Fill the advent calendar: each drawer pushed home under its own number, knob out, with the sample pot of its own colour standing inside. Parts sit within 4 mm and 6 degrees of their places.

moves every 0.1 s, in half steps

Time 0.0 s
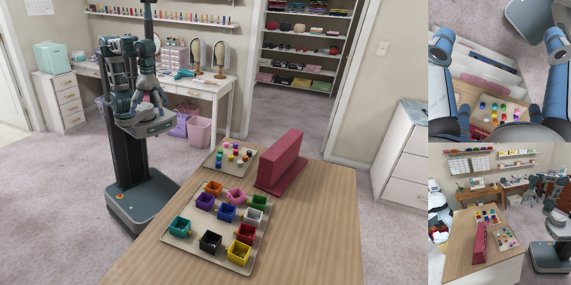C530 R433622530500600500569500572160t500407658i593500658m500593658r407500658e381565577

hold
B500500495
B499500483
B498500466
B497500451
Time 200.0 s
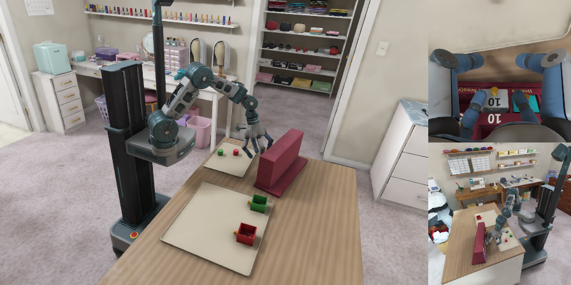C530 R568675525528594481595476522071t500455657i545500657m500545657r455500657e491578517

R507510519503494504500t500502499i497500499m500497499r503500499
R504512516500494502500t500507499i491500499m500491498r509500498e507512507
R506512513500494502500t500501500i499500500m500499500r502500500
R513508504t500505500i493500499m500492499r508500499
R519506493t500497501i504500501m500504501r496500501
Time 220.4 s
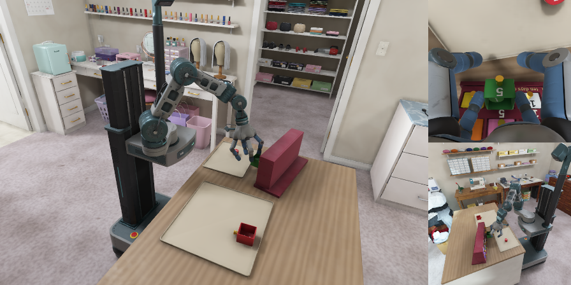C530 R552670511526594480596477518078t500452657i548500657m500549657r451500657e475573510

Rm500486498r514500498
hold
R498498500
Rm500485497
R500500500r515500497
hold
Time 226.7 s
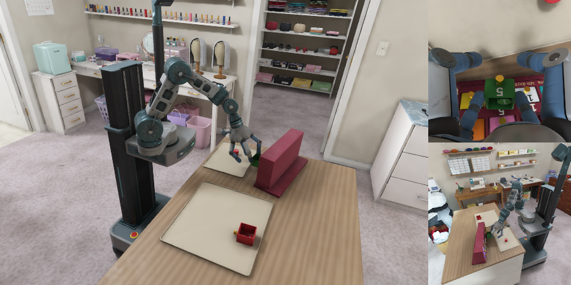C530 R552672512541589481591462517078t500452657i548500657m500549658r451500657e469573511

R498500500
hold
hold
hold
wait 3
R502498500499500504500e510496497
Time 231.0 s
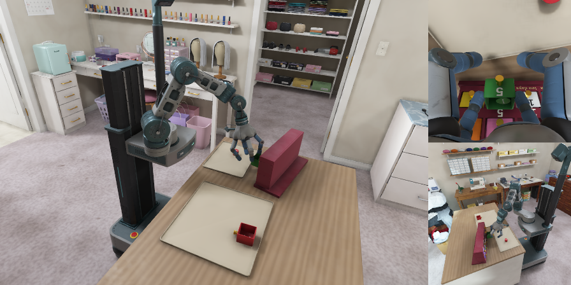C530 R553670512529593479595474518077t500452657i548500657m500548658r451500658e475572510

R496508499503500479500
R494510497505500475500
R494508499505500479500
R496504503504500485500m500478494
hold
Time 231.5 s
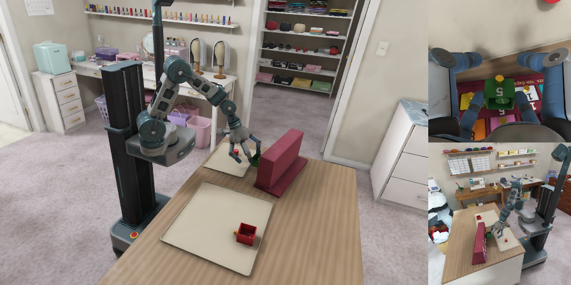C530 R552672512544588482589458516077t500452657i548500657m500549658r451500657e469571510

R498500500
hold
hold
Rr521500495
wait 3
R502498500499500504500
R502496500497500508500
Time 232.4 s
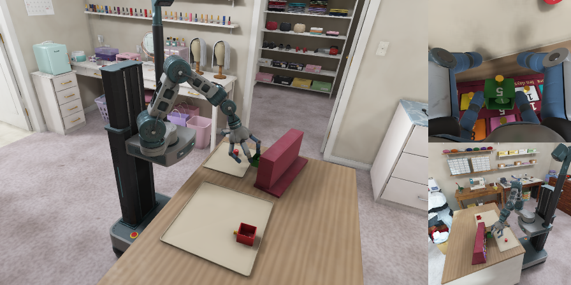C530 R552672512543589482590460516077t500452657i548500657m500548657r451500657e469571510

R506492499496500517500
R506490501495500525500
R506492501497500523500
R504494501498500514500
hold
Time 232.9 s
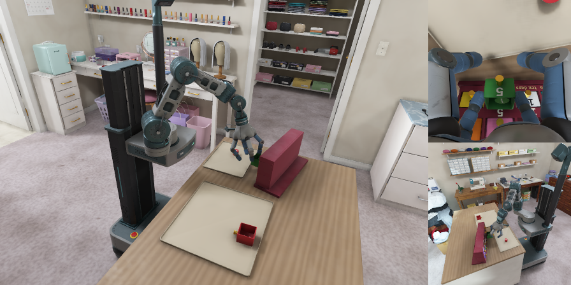C530 R553670512528594480595475517077t500452657i548500657m500548657r451500657e475572510

R500498500498500502500
R500500500
hold
hold
R498502500501500494500r522500495
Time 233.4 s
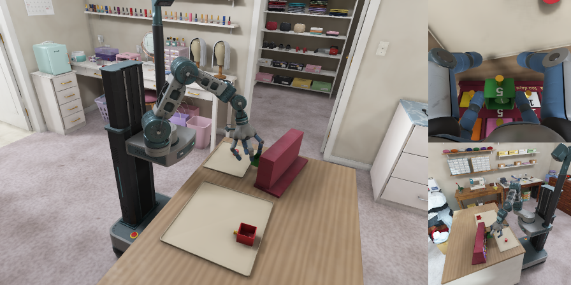C530 R553670512528594479595476517077t500452657i548500657m500548657r451500657e476572510

R498504500503500490500
R494508499503500481500
R494510499504500473500
R494508499503500477500
R496504499502500486500
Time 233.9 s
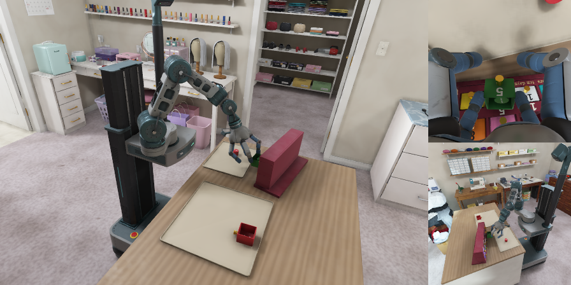C530 R552672512544588482590459516077t500452657i548500657m500548657r451500657e469571510

R500502500501500494500
hold
R498500500
hold
hold
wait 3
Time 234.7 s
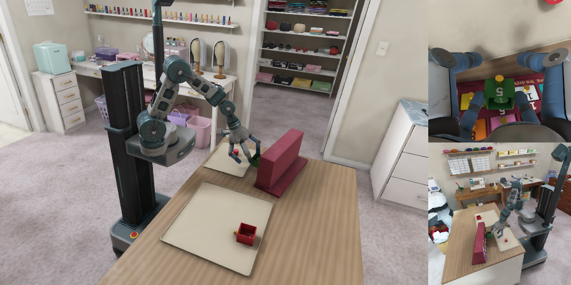C530 R552672512545587482589457516077t500452657i548500657m500548657r451500657e468571510

R502498500501500504500
R504496499499500510500
R506492501497500519500
R506490501495500525500
R504490501497500521500
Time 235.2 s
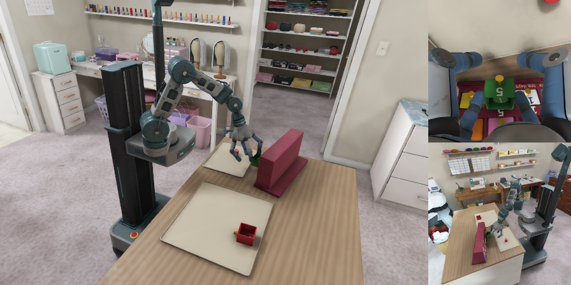C530 R553671512532593480594471517077t500452657i548500657m500548657r451500657e473571510

R504492501498500514500
hold
R502500500498500502500
Rr523500495
hold
hold
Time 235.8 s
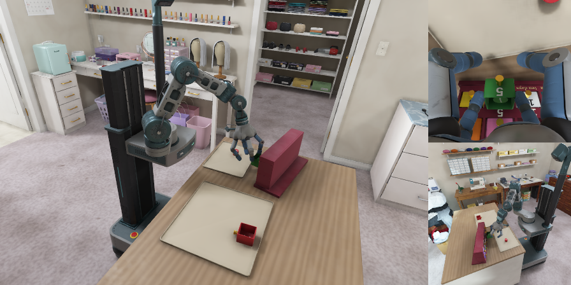C530 R553670512528594479595476517077t500452657i548500657m500548657r451500658e476572510

R498500500501500496500
R498502500503500492500e480502499
R496506499504500483500
R494510499505500477500
R494508499505500477500
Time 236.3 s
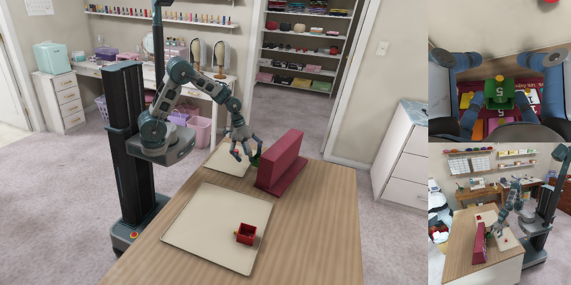C530 R552671512538591482592465517077t500452657i548500657m500548657r451500658e471572510

R496506499504500483500
R498502500503500490500r523500494
R500500500500500498500
R500496500499500506500
R504494501498500512500
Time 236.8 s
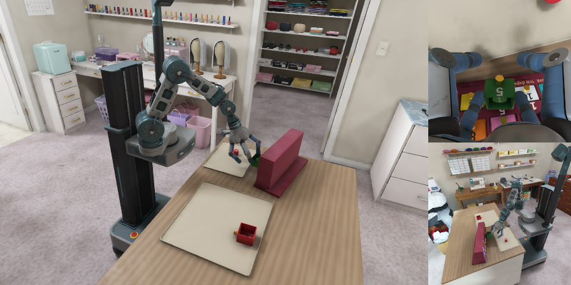C530 R552672512543588483590459516077t500452657i548500657m500548657r451500658e468571509

R506492501497500519500
R506490501495500525500
R504492501495500521500
R502496502496500513500
R500498500499500506500
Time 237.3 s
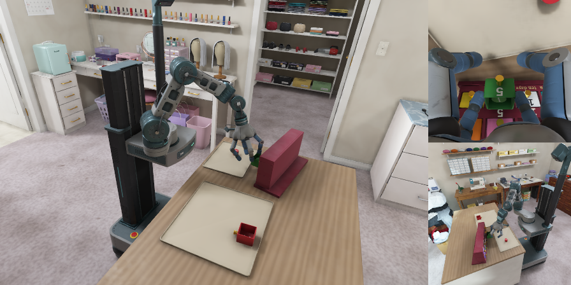C530 R553670512528594480595475517077t500452657i548500657m500548657r451500658e475572510

hold
hold
hold
R502498500499500504500
R504496499495500509500
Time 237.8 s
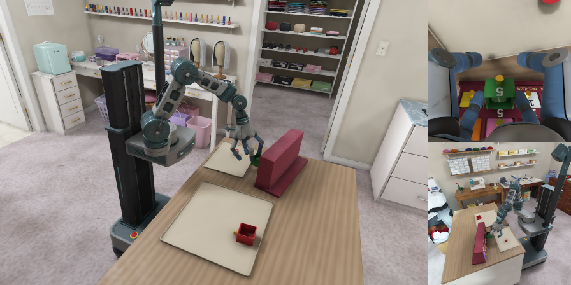C530 R553670512525594479596478518077t500452657i548500657m500548657r451500658e476573510

R506494501492500517500
R506494503493500523500
R506494503495500521500
R504496501496500513500m500477494r523500493
R500498502498500502500
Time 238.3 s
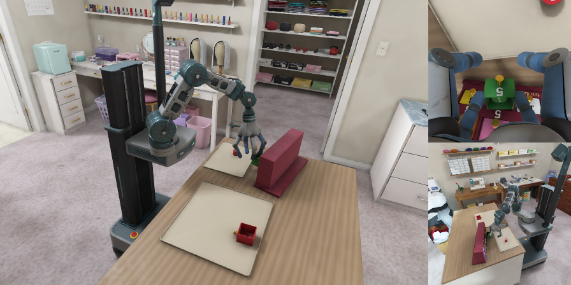C530 R554669512511596475598493518077t500452657i548500657m500549657r452500658e485575513

R498502500501500494500
R494506497504500483500
R492506497507500475500
R492504499507500479500
R496504501504500485500r523500494
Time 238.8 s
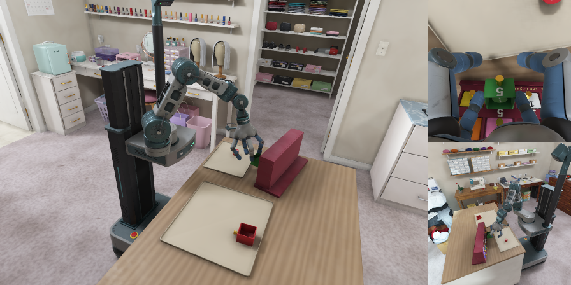C530 R553670512526594479596478518077t500452657i548500657m500549657r452500657e477573511

hold
hold
R498498500
hold
hold
R502500500
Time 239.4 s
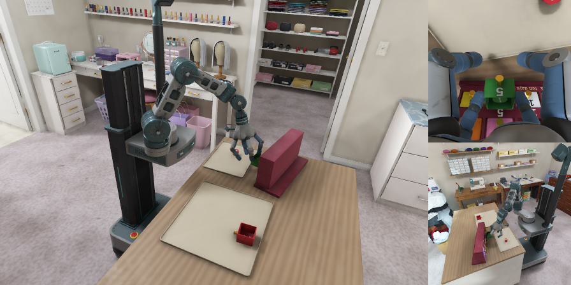C530 R553670512527594479596476518077t500452657i548500657m500549657r452500657e476572510

R504504499500500498500
R504508497497500494500
R505514495495502493500
R509516493495502493500
R509514493497502494500
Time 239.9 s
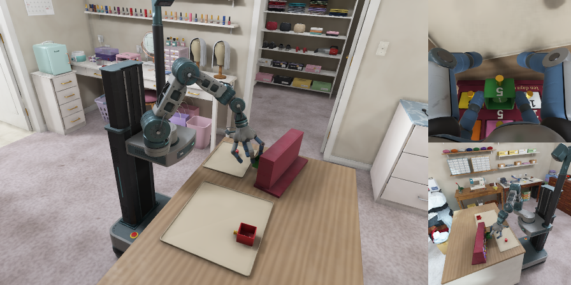C530 R555673511532592476594472517077t500452657i548500657m500549657r452500657e477573512

R507510493
R507506495500500498500
R509504495
R509500495503500504500
R509494493505500505500
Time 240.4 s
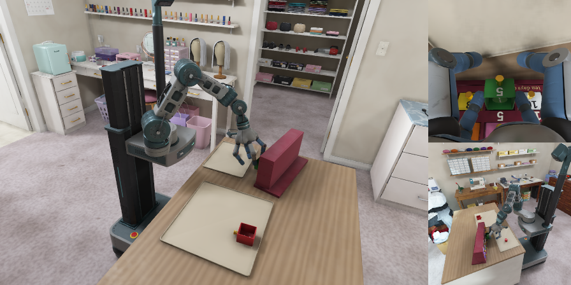C530 R557674509531592477595472517077t500452657i548500657m500549657r452500657e479574511

R515490490505500507500r523500495
R516492488505500507500
R520496485
R522498483
R516500488
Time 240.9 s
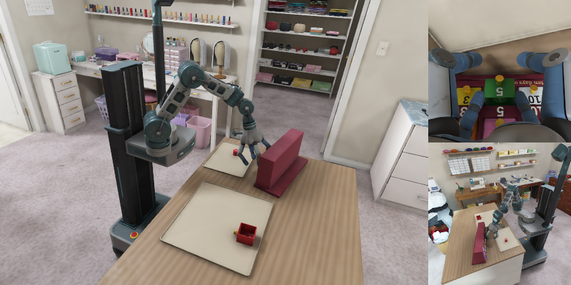C530 R561673506527594479596476516077t500452657i548500657m500548657r451500658e483575509

R511500492r523500494
hold
R502500498
hold
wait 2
Rt500488500i512500500m500489497r512500497
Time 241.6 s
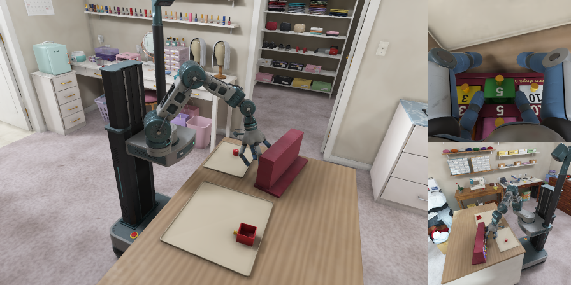C530 R563673505528594479596476516077t500452657i548500657m500548657r451500658e484576509

Rm500491497r510500497
Ri510500500m500493497r508500497
Rt500497500m500494498r506500498
Rm500495499r504500499
Rm500497499r502500499
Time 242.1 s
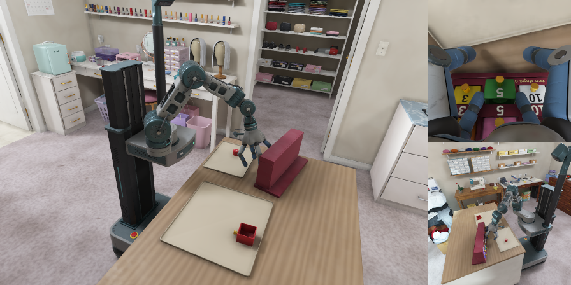C530 R562673505528594479596475516091t500440657i559500657m500550656r451500657e484576509

Rm500499500r500500499
Rm500501500r499500500
Rm500502500r498500500
Rm500503501r497500501
Rm500504501r495500501
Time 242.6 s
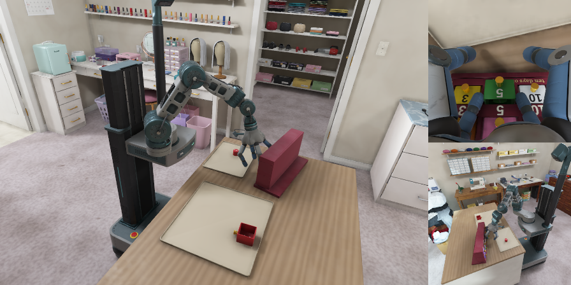C530 R562673505528594479596475516093t500441657i559500657m500552657r447500657e484576509

Rm500505501r494500501
Rm500505500r495500500
Rm500504500r496500500
Rm500503500
hold
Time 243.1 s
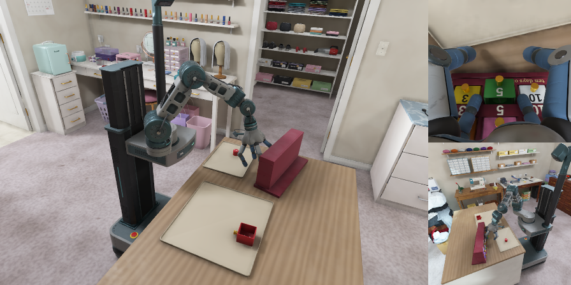C530 R562673505528594479596475516099t500441657i559500657m500559657r441500657e484576509

hold
R491500507
R480500515t500506500i494500500m500494500r506500500
R475500522500498500500t500512500i488500500m500488500r512500500e477498507
R477504523500496502500t500512500i488500500m500488500r512500500
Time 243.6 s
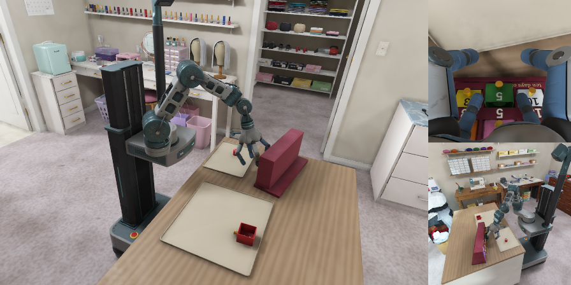C530 R559673508528594479595475517085t500448658i553500657m500552658r448500657e481575510

R487508524500494502500t500512500i488500500m500488500r512500500
R501510522503492504500t500503499i496500499m500496499r504500499
R506512517503492504500t500507499i489500498m500489498r511500498
R506510515502492502500t500502500i497500500m500497500r503500500
R504510518502492502500t500507499i491500498m500491498r509500498
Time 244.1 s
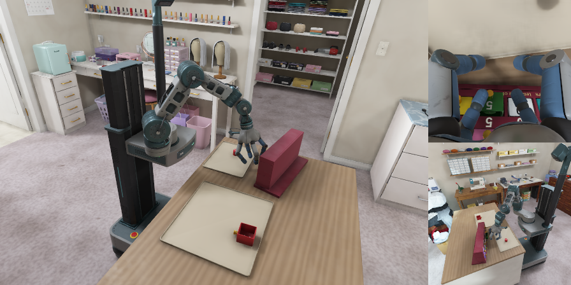C530 R558676513527595483595477523064t500458657i541500657m500541657r459500657e482576511

R506510515502492502500t500501500i499500500m500499500r501500500
R513508504t500499501i502500501m500502501r498500501
R519506493500498502500t500497501
R526506484i503500501
R528508480
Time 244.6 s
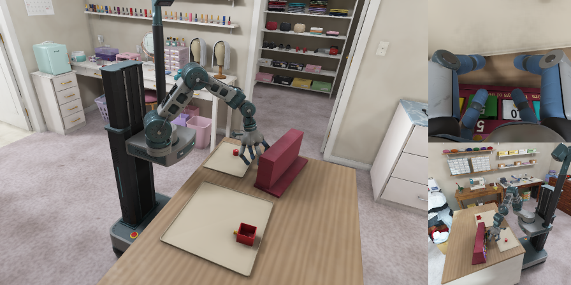C530 R563678513526595484594479526065t500458658i542500657m500542657r458500657e486578511

R524508481
R516504488
R509502495
R504500497
hold
Rr496500501
hold
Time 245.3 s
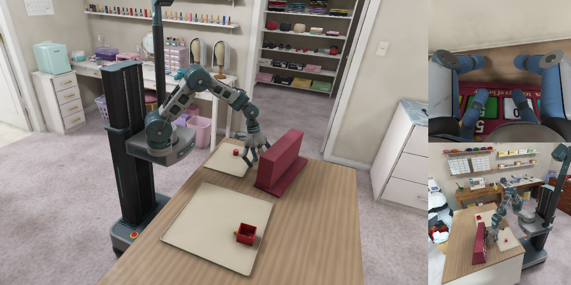C530 R566679511526595484594479526066t500457658i542500657m500542658r460500657e489579510

R491496509500498502500t500505500i495500500m500495500r503500501
R472490528503496504500
R447484554508494511500t500505500m500495500r505500500
R430476576511494521500t500505500i495500500m500495500r504500500
R424474589514492526500t500503499i496500499m500496499r504500499
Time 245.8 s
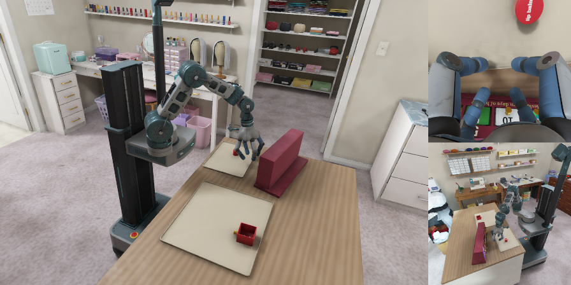C530 R554675523517598490595487529053t500464657i536500657m500536658r464500658e484576511

R422474594516490528500t500507498i490500497m500490497r511500497e479488507
R432476578514492526500t500502499i498500499m500497499r503500499e485496506
R453482555511494519500t500505499i493500498m500493498r507500498
R474492532508496511500t500497502i503500502m500504502r496500502
R490498514
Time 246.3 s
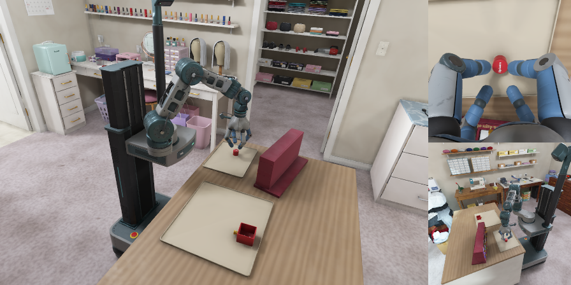C530 R541671539501600500594499533044t500468657i531500656m500531656r470500656e480574513

Rt500497501
hold
Rm500501500
R500502500t500505500i495500500m500495500r506500500
R498516500500500502500
R498530500t500505500i495500500m500495500
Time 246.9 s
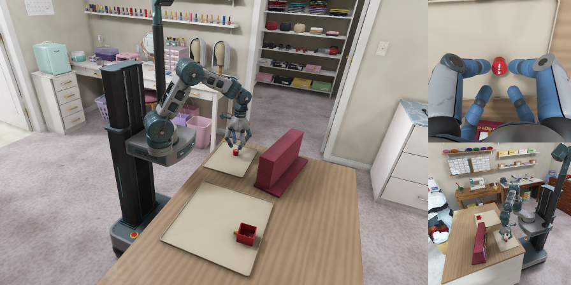C530 R540672539500600500594500533043t500469657i531500657m500531658r470500658e481574513

R498534500t500505500i495500500m500495500r505500500
R500526500t500505500i495500500m500495500
R498516498t500503499i495500498m500495498r506500498
Rt500502500i498500500m500497500r502500500
R500500500t500503499i496500498m500495498r505500498
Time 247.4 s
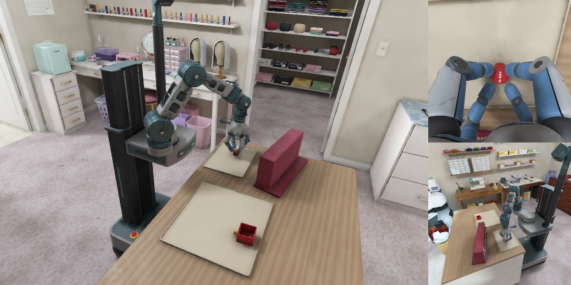C530 R540678539500600500594500533031t500475657i524500657m500525657r476500657e483576514

Rt500503501i497500501m500497501r503500501
Rt500504501i497500501m500496501r504500501
Rt500504501i498500501r503500501
Rt500505500i496500500m500496500r505500500
Rt500506500i495500500m500495500r506500500
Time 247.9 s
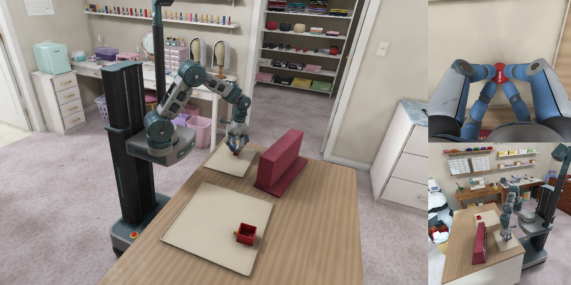C530 R540678539500600500594500533021t500480658i521500657m500520658r481500658e483576514

Rt500506500m500494500r506500500
Rt500506500i495500500m500495500r506500500
Rt500507499i495500500m500494500r506500499
Rt500506499i495500500m500494499r506500499
Rt500503498i498500498m500497498r503500498
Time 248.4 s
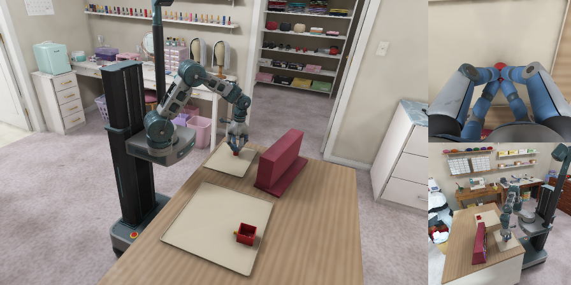C530 R540677539500600500594500533010t500487659i516500659m500515659r487500659e483575514

Rt500506497i493500496m500492496r508500496
Rt500507496i492500495m500491495r509500495
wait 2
R499490496
R500480486
R501476451
R501480417
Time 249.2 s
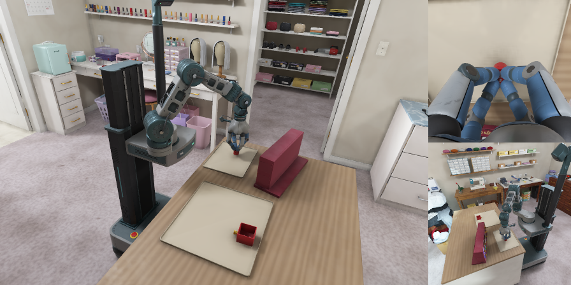C530 R540674534500600500594500533010t500486658i516500658m500515658r487500658e481574512

R499484391500498502500
R497490379
R499494375500496500500
R499494373
R499494373498496500500e489512461
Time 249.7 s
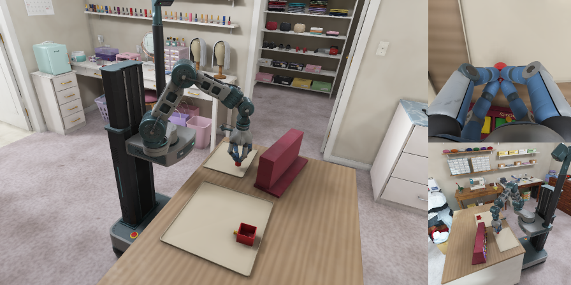C530 R540671503500600501593500536010t500486658i516500658m500515658r487500658e477573500

R499494373498496500500
R499492375
R501492375500498500500
R500494373498496500500
R499494373
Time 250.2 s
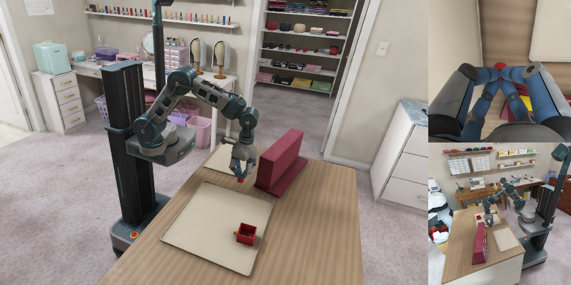C530 R540669473499600501592501538010t500486658i516500658m500515658r487500658e477576488

R499494375498498498500
R501494375500498498500
R500494373500496500500
R499494373498496500500e522540442
R499494375
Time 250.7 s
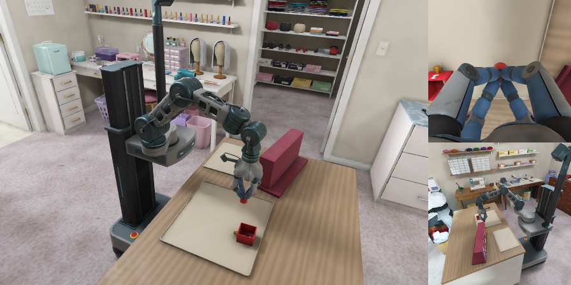C530 R540668436499600501591500542010t500486658i516500658m500515658r487500658e482584473

R499492375498498500500
R501494379498496500500
R502496387
R500496415498498498500
R500498445
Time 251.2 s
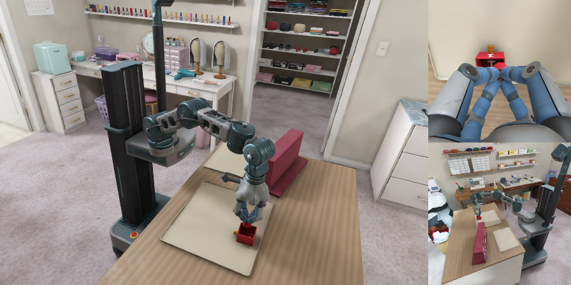C530 R540666406499600501590500544010t500486658i516500658m500515658r487500658e490597458

R501498476
hold
hold
hold
hold
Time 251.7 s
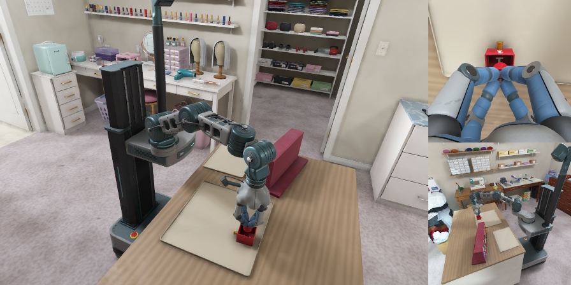C530 R540666403500600500590500544010t500486658i516500658m500515658r487500658e492598457

R502512498
R504524497
R504532497
R502532498
R500530500
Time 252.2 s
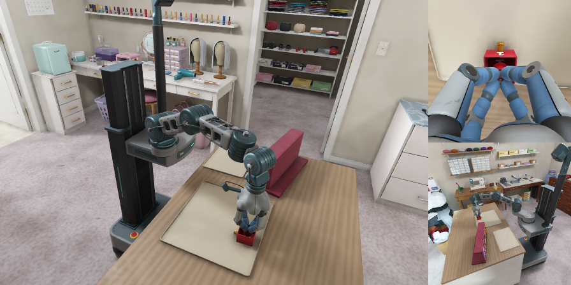C530 R541672403500600500590500544010t500486658i516500658m500515658r487500658e492600456

R500526500
R500518500e495512497
R500512500
Rt500504497i495500497m500494496r505500496
Rt500498498i499500498m500500498r499500498
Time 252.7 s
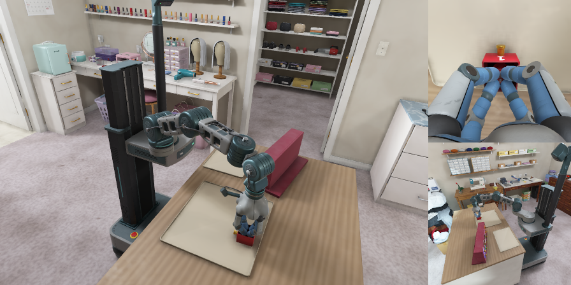C530 R540676403500600500590500544010t500486658i516500658m500515658r487500658e492602455

Rt500495499i503500500m500503499r495500499
Rt500494500m500504500r494500500
Rt500496501
hold
hold
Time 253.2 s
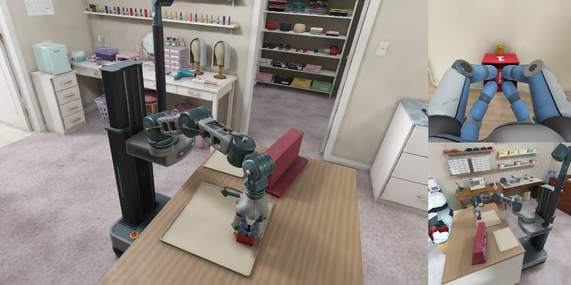C530 R540676403500600500590500544018t500481657i519500657m500518657r482500657e492602455

R500492500
R500484500500502500500
R494474503500502498500
R483472506499500494500t500494500i506500500m500506500r494500500
R454484515496500484500t500482500i518500500m500518500r482500500
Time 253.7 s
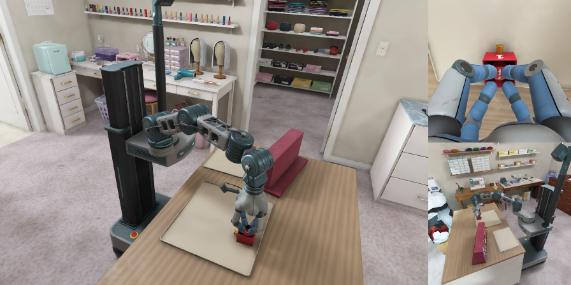C530 R539672403502600499590499543021t500480658i520500657m500520657r480500657e489599456

R429500524493500477500t500471500i529500500m500529500r471500500
R429506526493500477500t500471500i533500500m500533500r467500500
R448508521495500480500t500478500
R475506512
Rr495500500
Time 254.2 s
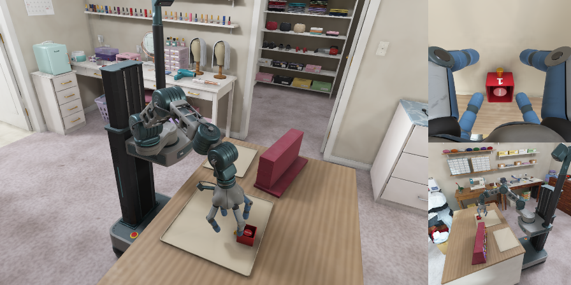C530 R526673408518598494589486544091t500445658i555500658m500555658r445500657e467587462

R500500502500500500500m500502500
hold
hold
R498516498
R500532500
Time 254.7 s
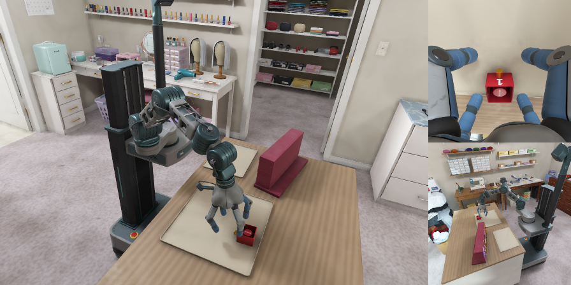C530 R526674408518598494589486544095t500443658i556500657m500557658r443500658e467587462

R500536500
R498528500
R498514500
hold
hold
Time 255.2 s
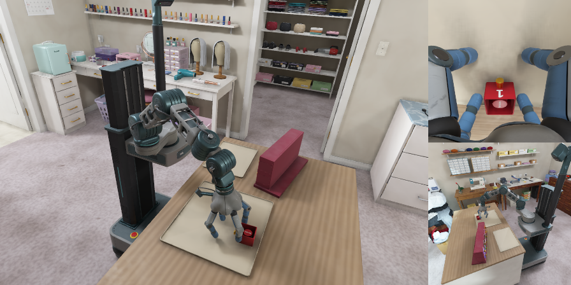C530 R525680408518598494589486544095t500443658i557500657m500557658r443500658e468589461

Rt500506500i494500500m500494500r506500500
Rt500502500i497500500m500497500r503500500
Rt500506499i491500499m500491499r509500499
Rt500505500i495500500m500495500r505500500
Rt500505500i495500500m500495500r505500500
Rt500501500i500500501m500499500r501500500
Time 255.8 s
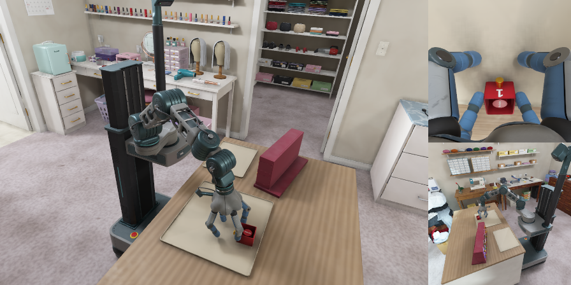C530 R525680408518598494589486544081t500451658i549500657m500551658r449500658e468589461

Rt500503499i493500499m500492499r508500499
Rt500508498i486500497m500484497r515500497
Rt500511497i481500495m500479495r521500495
Rt500509498i486500496
Rt500496501i509500502m500497500r503500500
